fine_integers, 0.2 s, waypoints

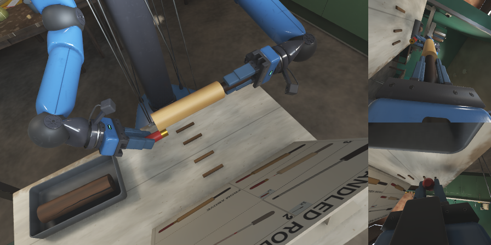R 454 -216 54, 20 71 -68, -97 4 -24, 25. L 492 26 135, -8 -100 -1, 19 -3 98, 26. Base. Camera 779 -218 541, -53 19 -83, 53 84 -14
45355,-21577,5429,-17241,16231,4768,2459,49220,2640,13501,15828,884,-2136,2566,0,0,0

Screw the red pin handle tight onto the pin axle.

45461,-22595,6451,-17210,15144,3315,0,49160,2732,13598,15801,907,-2150,0,-23,-8,-3
